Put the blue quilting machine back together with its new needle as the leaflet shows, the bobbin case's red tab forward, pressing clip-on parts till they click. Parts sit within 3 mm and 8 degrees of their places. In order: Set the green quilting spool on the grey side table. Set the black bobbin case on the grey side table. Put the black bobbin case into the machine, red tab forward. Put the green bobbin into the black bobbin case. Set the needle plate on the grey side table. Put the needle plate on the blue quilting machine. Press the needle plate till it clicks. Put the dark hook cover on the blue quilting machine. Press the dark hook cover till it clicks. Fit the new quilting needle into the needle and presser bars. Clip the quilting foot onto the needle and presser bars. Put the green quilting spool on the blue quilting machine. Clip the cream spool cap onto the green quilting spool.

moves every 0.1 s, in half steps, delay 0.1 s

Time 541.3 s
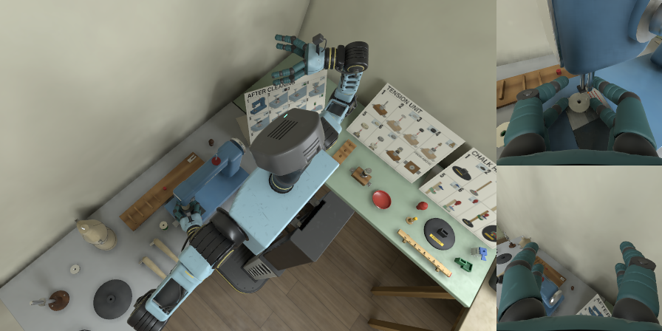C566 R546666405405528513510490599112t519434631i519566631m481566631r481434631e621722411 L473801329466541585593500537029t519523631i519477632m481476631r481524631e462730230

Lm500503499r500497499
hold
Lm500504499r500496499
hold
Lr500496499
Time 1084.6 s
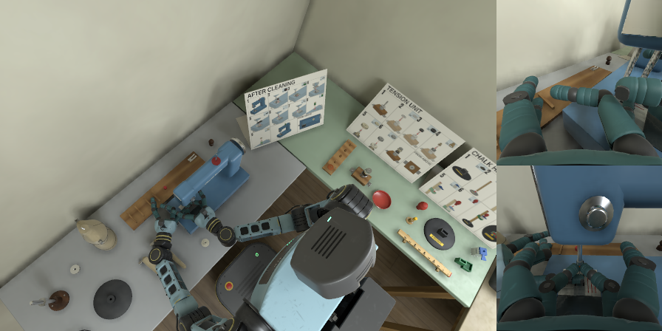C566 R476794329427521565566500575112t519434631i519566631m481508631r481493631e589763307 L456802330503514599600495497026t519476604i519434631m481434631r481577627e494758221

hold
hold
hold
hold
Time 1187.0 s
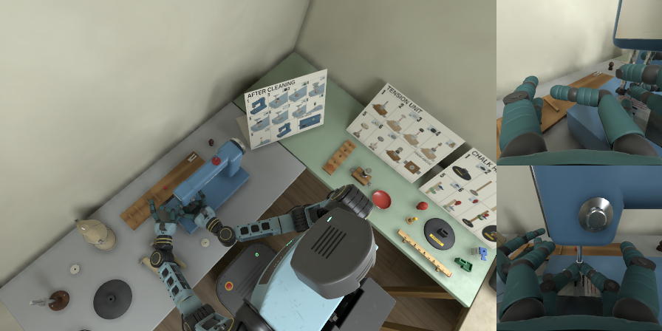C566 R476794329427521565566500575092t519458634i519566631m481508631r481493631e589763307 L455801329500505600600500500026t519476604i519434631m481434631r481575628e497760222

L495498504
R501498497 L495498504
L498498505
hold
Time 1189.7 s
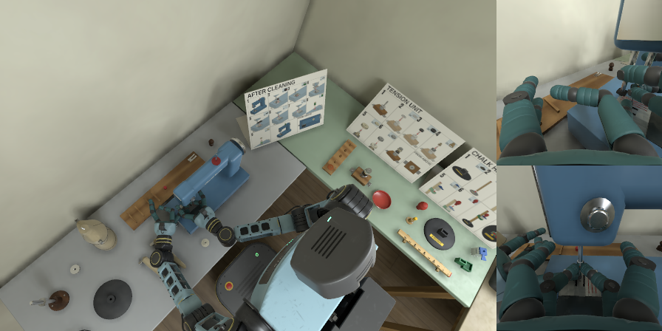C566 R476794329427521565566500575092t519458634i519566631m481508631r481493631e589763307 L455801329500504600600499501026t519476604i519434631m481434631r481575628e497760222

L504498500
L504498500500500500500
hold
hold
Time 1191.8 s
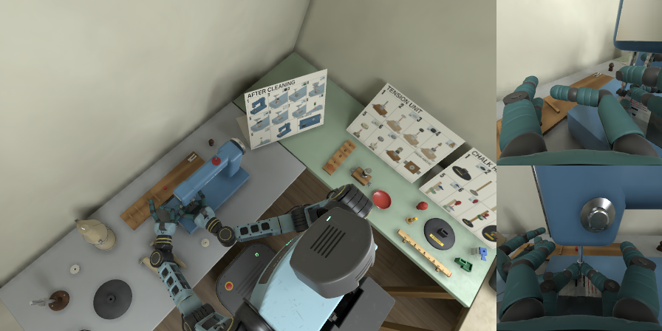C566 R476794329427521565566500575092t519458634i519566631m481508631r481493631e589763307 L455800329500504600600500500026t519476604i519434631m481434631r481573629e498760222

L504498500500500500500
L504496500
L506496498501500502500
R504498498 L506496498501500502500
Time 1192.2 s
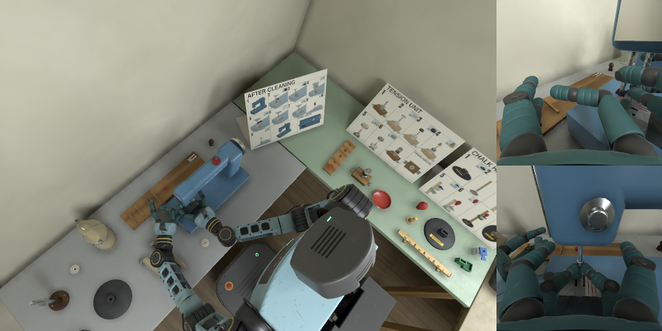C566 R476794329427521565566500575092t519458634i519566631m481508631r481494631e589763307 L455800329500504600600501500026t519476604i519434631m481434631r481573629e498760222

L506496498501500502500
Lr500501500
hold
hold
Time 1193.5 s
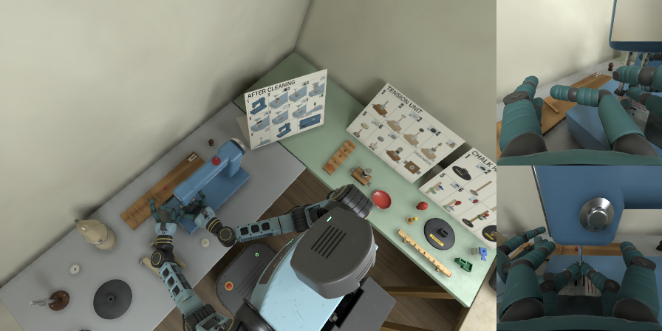C566 R476794329427521565566500575092t519458634i519566631m481508631r481494631e589763307 L456800329500504600600502500026t519476604i519434631m481434631r481574629e498760222

hold
L502492499502500495500
L502492499502500495500
hold
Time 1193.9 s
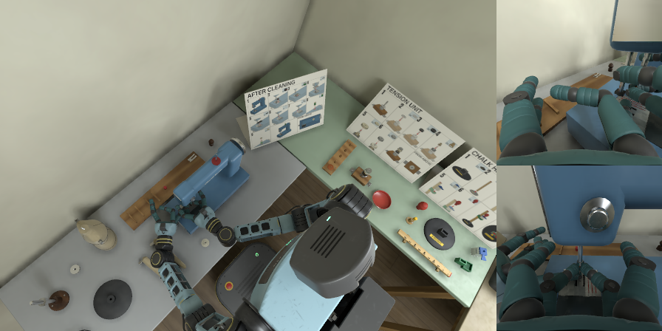C566 R476794329427521565566500575092t519458634i519566631m481508631r481494631e589763307 L456800329500503600600502500026t519476604i519434631m481434631r481574629e498760222

hold
hold
L504492500
hold
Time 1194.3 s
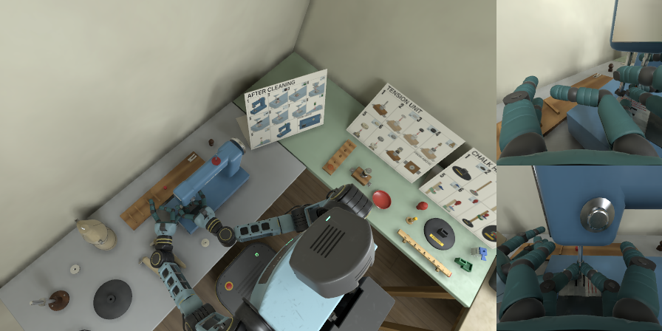C566 R476794329427521565566500575092t519458634i519566631m481508631r481494631e589763307 L455800329500502600600502500026t519476604i519434631m481434631r481574629e498760222

hold
hold
hold
hold
L502492499501500491500
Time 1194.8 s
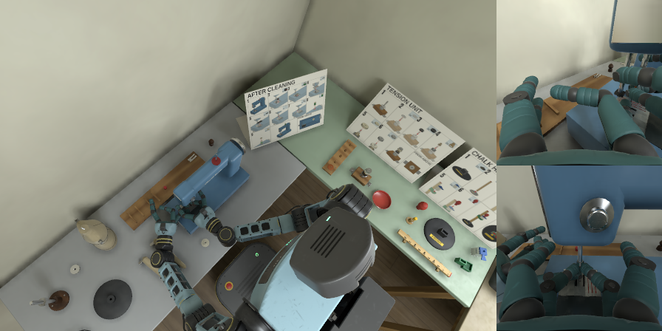C566 R476794329427521565566500575092t519458634i519566631m481508631r481494631e589763307 L456800329500502600600502500026t519476604i519434631m481434631r481574629e498760222

hold
hold
hold
hold
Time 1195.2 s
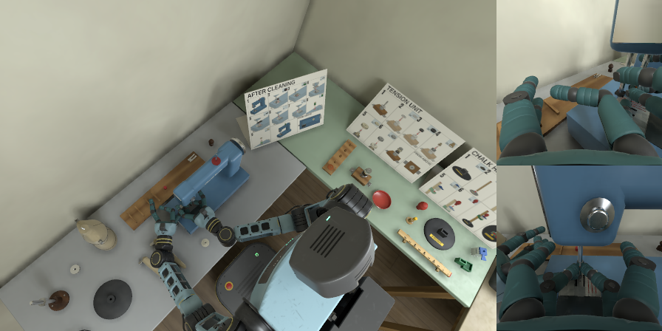C566 R476794329427521565566500575092t519458634i519566631m481508631r481494631e589763307 L455800329500502600600502500026t519476604i519434631m481434631r481574629e498760222

hold
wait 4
L504494500
L506496500500500494500
L506498498498500496500
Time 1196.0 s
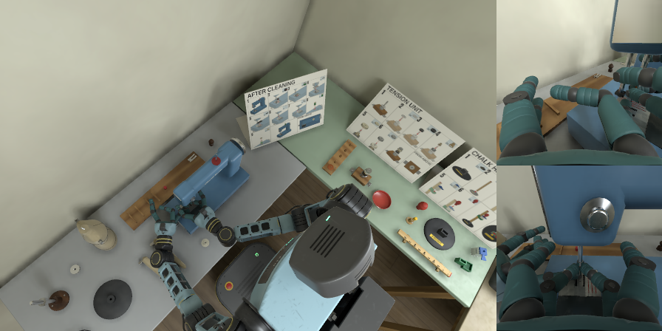C566 R476794329427521565566500575092t519458634i519566631m481508631r481494631e589763307 L455800329500502600600502500026t519476604i519434631m481434631r481574629e498760222

L504500498497500499500
L504502498497500499500
hold
R502500499 L502504499499498498500
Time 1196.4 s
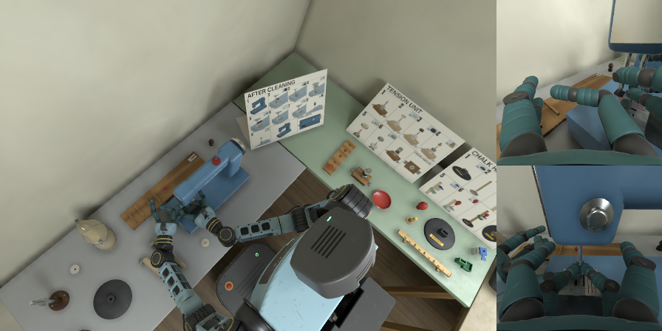C566 R476794329427521565566500575092t519458634i519566631m481508631r481494631e589763307 L456799329500503600600503500026t519476604i519434631m481434631r481574629e498760222

L499504498
L495502498
L493500499
hold
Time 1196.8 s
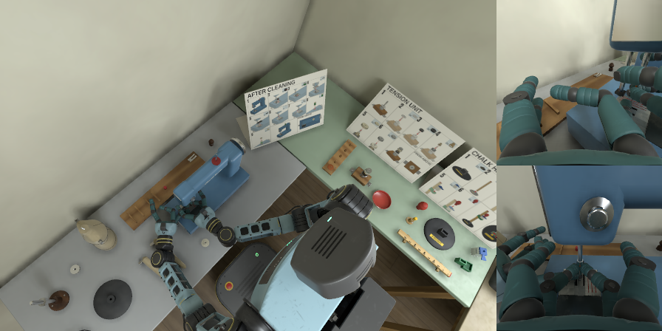C566 R476794329427521565566500575092t519458634i519566631m481508631r481494631e589763307 L455800329499503600600503501026t519476604i519434631m481434631r481574629e498760222

L497500499
hold
hold
hold
hold
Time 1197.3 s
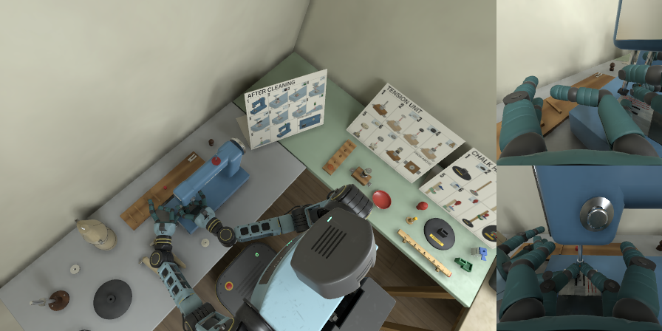C566 R476794329427521565566500575092t519458634i519566631m481508631r481494631e589763307 L454800329499503600600502501026t519476604i519434631m481434631r481574629e498760223

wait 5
R503500501
R503502501
R503504501
hold
hold
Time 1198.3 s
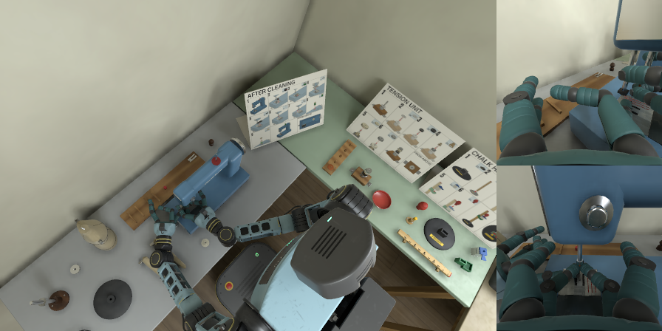C566 R476794329427521565566500575092t519458634i519566631m481508631r481494631e589763307 L454800329499503600600502501026t519476604i519434631m481434631r481574629e498760223

hold
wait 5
Rt500502500m500502500r500498500
hold
Rt500502499
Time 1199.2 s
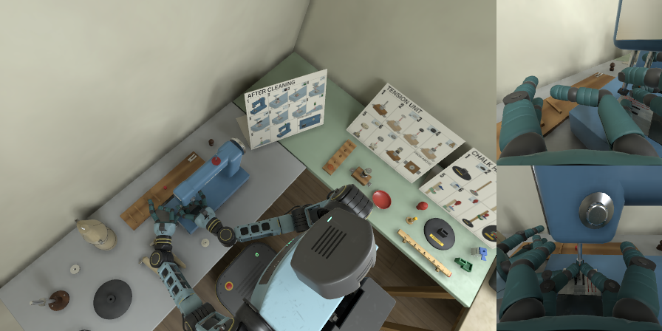C566 R476795329427521565566500575091t519459634i519566631m481509631r481493631e589763307 L454800329499503600600502501026t519476604i519434631m481434631r481574629e498760223

Rm500502500r500498500
Rt500501499
Rt500502499
Rt500503500m500502500r500498500
Rt500503500
Rt500503499
Rm500502500r500498500
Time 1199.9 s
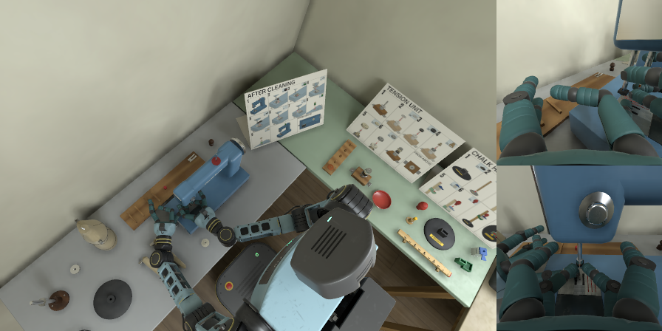C566 R476795329427521565566500575086t519464632i519566631m481512631r481489631e589763307 L454800329499503600600502501026t519476604i519434631m481434631r481574629e498760223

hold
Rt500501500r500498500
Rt500501500m500502500r500498500
Rr500498500
Rr500498500
Rm500502500r500498500
Rr500497501
hold
Rr500498500
L502496499498500501500
R506498498 L499496498496500502500
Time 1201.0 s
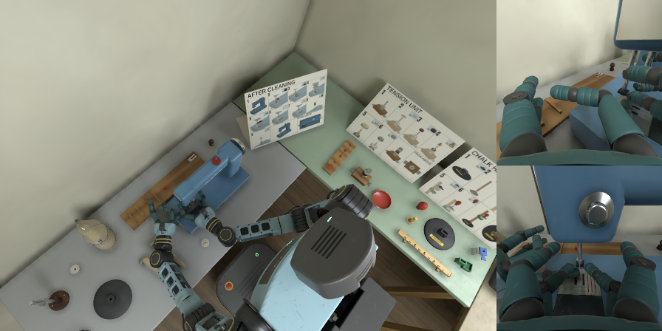C566 R476795329427521565566500575084t519466631i519566631m481516632r481484631e589763307 L454800329499503600600502501026t519476604i519434631m481434631r481574629e498760223

R509498494 L498494496494502500500
R513498488 L495492493494502500500
R516498485 L491492489491500499500
R520500481 L487490484490500497500e478492472
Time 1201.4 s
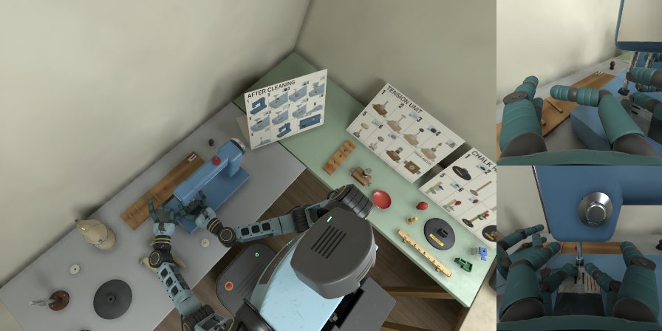C566 R477794328427521565566500575084t519466631i519566631m481516632r481483631e590763306 L454800328500506600600503500026t519476604i519434631m481434631r481574629e497760221

R524500479 L484490483492500497500e475490471
R525498477 L481490480492500497500e474490474
R527496476 L478490479494500496500
R529494475 L478490477493500494500
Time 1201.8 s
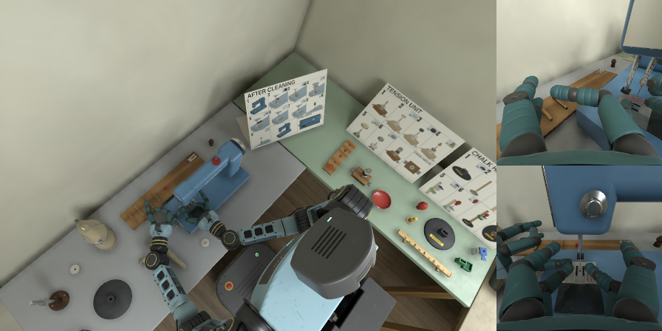C566 R480794325427521565566500575084t519466631i519566631m481516632r481483631e593764305 L451798325499511599600501500026t519476604i519434631m481434631r481574629e493758216

R526494479 L484490481
L490494487497500497500
R510498492
L499498498
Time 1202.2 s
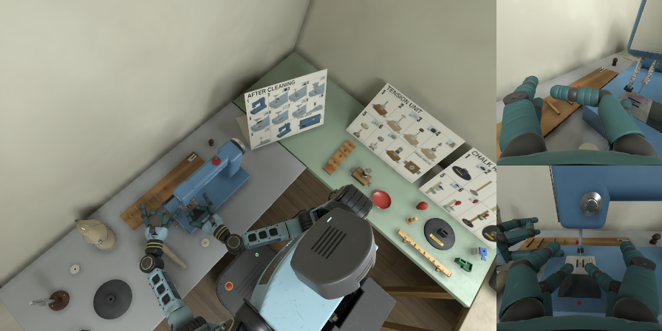C566 R484794322427521565566500575084t519466631i519566631m481516632r481483631e596764304 L448797323500514599600499500026t519476604i519434631m481434631r481574629e491757213

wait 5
R503498501
hold
hold
Lt500506508r500499501
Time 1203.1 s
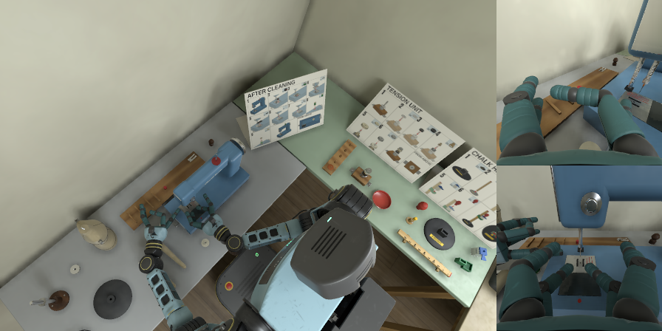C566 R484794321427521565566500575084t519466631i519566631m481516632r481483631e596764304 L448797322500514599600498500026t519476604i519434631m481434631r481574629e491757213

Lt500528525r500497502
Lt500560531r500494502
Lt500575521r500493502
Lt500560505
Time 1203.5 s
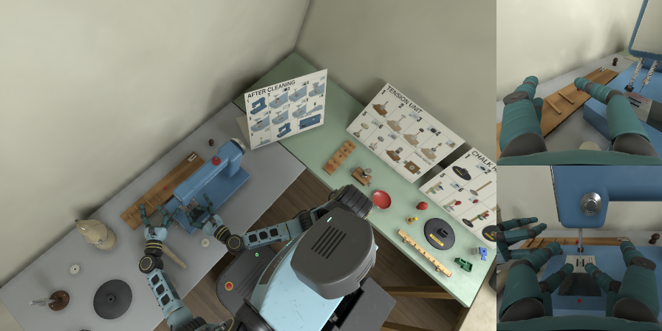C566 R484794321427521565566500575084t519466631i519566631m481516632r481483631e596764304 L448797322500514599600498500064t519514633i519434631m481434631r481570631e491757213

Lt500538495
hold
hold
Lt500503499
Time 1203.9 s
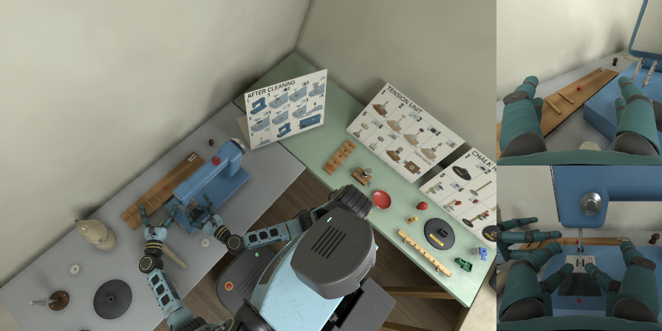C566 R484794321427521565566500575084t519466631i519566631m481516632r481483631e596764304 L448797322500514599600498500112t519564632i519434631m481434631r481566632e491757213

Rt500497501m500505501r500495502
Rt500487502m500520504r500481504
Rt500478501m500537502r500464503
Rt500476500m500543499r500457499
Rt500480498m500534496r500466496
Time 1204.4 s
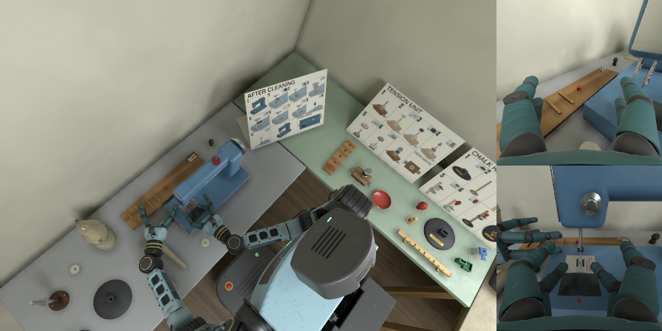C566 R484794321427521565566500575096t519454633i519566631m481532635r481468635e596764304 L448797322500514599600498500112t519566631i519434631m481434631r481566632e491757213

hold
hold
hold
R533490474t500502500i500496500m500497500r500503500e525502498 L502478469499500503500t500497500i500504500m500504500r500497500
